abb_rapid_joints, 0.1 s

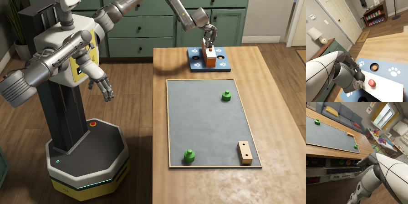R joints 94 82 -52 144 -90 99 -85, 378 -218 196, 0 0 -100, 98 -21 0, 104, tips 9 -10 133, 25 112 135, 7 113 135, -11 113 131. L joints 111 81 -122 106 76 -82 122, 631 522 118, -1 0 -100, -22 -98 0, 25, tips 15 -30 134, 26 -71 135, 6 -70 135, -11 -45 61. Torso joints 558. Base. Camera 1110 -1109 1052, -36 68 -63, 89 45 -2
T_ROB_R: MoveAbsJ [93.8,82.0,-52.3,144.0,-89.8,98.7,-85.3], vmax, fine, tool0;
T_ROB_R: g_MoveTo 103.7;
T_ROB_R: Set_thumb [8.8,-10.0,133.1];
T_ROB_R: Set_index [24.9,112.3,134.9];
T_ROB_R: Set_middle [6.5,112.7,135.3];
T_ROB_R: Set_ring [-11.4,113.1,131.3];
T_ROB_L: MoveAbsJ [111.0,80.5,-122.2,106.2,75.8,-82.0,122.0], vmax, fine, tool0;
T_ROB_L: g_MoveTo 24.6;
T_ROB_L: Set_thumb [15.1,-29.8,134.2];
T_ROB_L: Set_index [25.6,-71.2,135.4];
T_ROB_L: Set_middle [6.4,-69.9,135.2];
T_ROB_L: Set_ring [-10.5,-45.0,61.3];
Set_torso [557.5];
Set_base [0.0,0.0,0.0];

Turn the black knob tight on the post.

T_ROB_R: MoveAbsJ [93.8,82.0,-52.3,144.1,-89.9,98.8,-85.3], vmax, fine, tool0;
T_ROB_R: Set_thumb [8.8,-9.9,133.1];
T_ROB_R: Set_index [24.9,112.2,134.9];
T_ROB_R: Set_ring [-11.4,113.0,131.4];
T_ROB_L: MoveAbsJ [110.3,86.4,-121.5,110.7,67.8,-72.9,108.3], vmax, fine, tool0;
T_ROB_L: g_MoveTo 9.5;
T_ROB_L: Set_thumb [16.1,-48.8,128.2];
T_ROB_L: Set_index [24.2,-60.6,132.4];
T_ROB_L: Set_middle [6.4,-61.5,132.0];
T_ROB_L: Set_ring [-11.5,-46.4,60.4];
